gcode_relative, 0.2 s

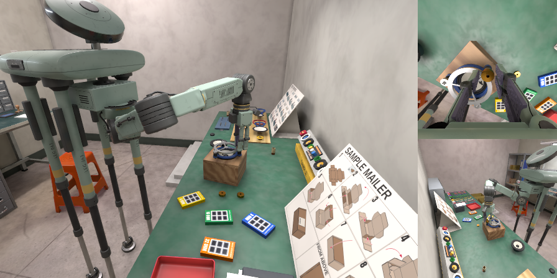R 646 219 159, 0 0 -100, 80 -59 0, 33. Base. Camera 947 -542 533, -47 79 -40, 87 50 -2

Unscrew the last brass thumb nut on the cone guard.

G91 G1 X0.4 Y0.1 Z-0.1 A0.0 B0.0 C-23.5 S33.1
